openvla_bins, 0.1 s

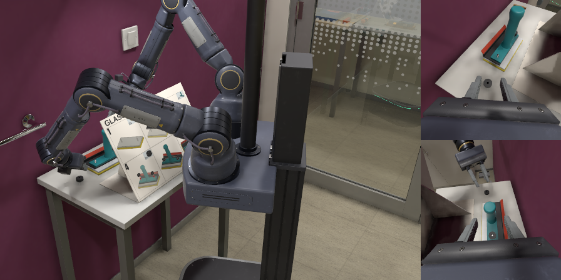R -358 -69 1733, -44 89 -16, -80 -30 52, 60. L -464 94 1604, 10 28 95, 99 10 -13, 43. Base. Camera 1741, 1 -87 -49

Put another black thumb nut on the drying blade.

128 128 128 128 128 128 139 127 130 127 128 128 128 99 128 128 128
